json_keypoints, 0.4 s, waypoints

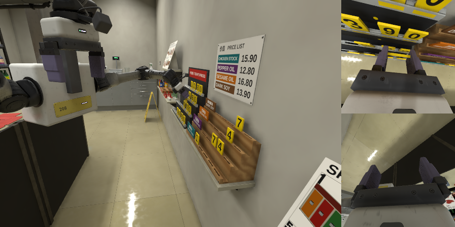R 519 -294 420, 0 0 -100, 0 -100 0, 94. L 530 509 224, 57 35 -74, 53 -85 0, 45. Base. Camera 849 -563 454, -35 88 -31, 93 38 2
{"right": {"points": [518.5, -294.4, 540.5, 518.5, -237.2, 420.6, 518.6, -351.2, 420.4]}, "left": {"points": [462.3, 466.4, 313.7, 547.5, 481.3, 224.4, 512.8, 536.5, 224.3]}, "base": [0.0, 0.0, 0.000]}

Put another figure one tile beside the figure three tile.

{"right": {"points": [518.3, -294.4, 540.5, 518.3, -237.4, 420.6, 518.3, -351.4, 420.5]}, "left": {"points": [398.2, 613.4, 340.2, 480.8, 632.9, 250.9, 451.2, 679.7, 250.9]}, "base": [0.1, -0.2, 0.000]}
